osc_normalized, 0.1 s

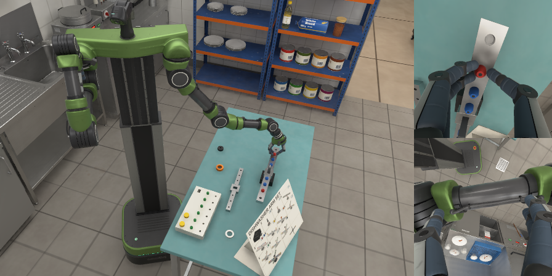R 253 -201 1659, 0 0 -100, 100 0 0, 126, tips 0 -75 146, 12 74 147, -12 74 147. L 88 834 948, -2 -2 -100, 34 94 -2, 15, tips 0 15 144, 12 -16 147, -12 -19 147. Base. Camera 1488 93 2451, -72 15 -68, 17 98 3

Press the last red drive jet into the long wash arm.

[0.000, 0.000, 0.000, 0.000, 0.000, 0.000, -1.00, 0.000, 0.000, 0.000, 0.000, 0.000, 0.000, 0.000, 0.000, 0.000, 0.020, -0.045, 0.029, -0.003, 0.001, -0.042, 0.56, 0.000, 0.000, 0.000, 0.000, 0.000, 0.000, 0.000, 0.000, 0.000, 0.000, 0.000, 0.000]
